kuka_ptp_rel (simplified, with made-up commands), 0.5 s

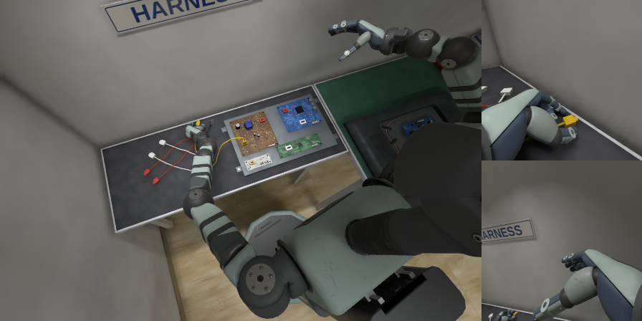R joints 138 92 79 118 51 -9 -10, 480 -306 456, 36 80 -48, 93 -36 9, 81, tips 13 -10 103, 18 89 104, 3 90 105, -11 90 102. L joints 63 13 78 47 3 34 -10, 714 92 8, 56 -53 -64, -66 -75 4, 17, tips 13 -19 104, 13 -60 106, 5 -37 63, -8 -34 56. Torso joints 763. Base. Camera 163 221 985, 29 -19 -94, -53 -85 1

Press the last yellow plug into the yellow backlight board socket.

R: PTP_REL {A1 -0.12, A2 -0.18, A3 -0.13, A4 -0.18, A5 -0.17, A6 0.04, A7 -0.04}
L: PTP_REL {A1 -0.51, A2 -0.71, A3 -0.47, A4 -1.54, A5 -0.51, A6 -0.77, A7 0.17}
L: GRIP(16.0)
L: SET_thumb({thumb_x -0.1, thumb_y -1.2, thumb_z 0.0})
